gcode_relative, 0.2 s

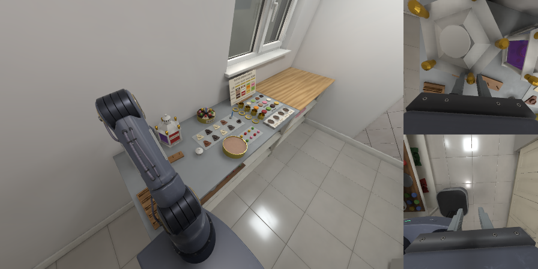R 301 -308 314, 0 0 -100, 0 -100 0, 35. L 142 665 154, 0 0 -100, 99 12 0, 27. Base. Head 47 46. Camera 25 60 796, 47 51 -72, 74 -68 0

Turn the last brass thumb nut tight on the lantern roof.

T2 G91 G1 X0.2 Y-0.3 Z0.0 A0.0 B0.1 C25.1 S27.0
